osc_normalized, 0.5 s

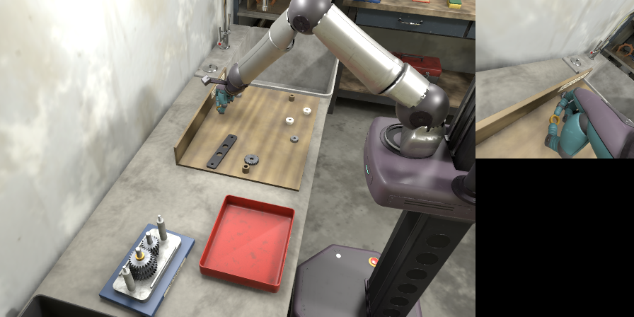R 632 -277 899, 16 7 -98, 41 -91 0, 7, tips 18 31 107, 18 61 108, 7 44 67, -10 41 60, -21 40 54. Base. Camera 357 810 1697, 13 -72 -68, -98 -20 1

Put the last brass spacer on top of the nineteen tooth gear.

[0.001, 0.018, 0.036, 0.000, 0.000, 0.000, 0.92, 0.000, 0.000, 0.000, 0.000, 0.000, 0.000, 0.000, 0.000, 0.000, 0.000, 0.000, 0.000, 0.000, 0.000, 0.000, 0.000, 0.000, 0.000]
